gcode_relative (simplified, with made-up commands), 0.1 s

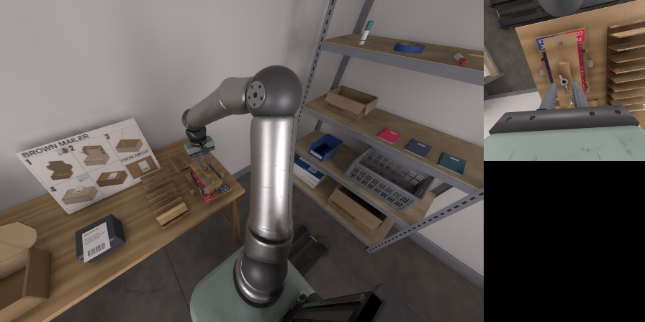R 500 -64 955, 0 0 -100, 9 100 0, 30. Base. Camera -4 101 1490, 55 -42 -72, -60 -80 0

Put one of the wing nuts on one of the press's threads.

G91 G1 X0.0 Y0.0 Z-3.9 A-0.1 B0.0 C-0.5 S30.2
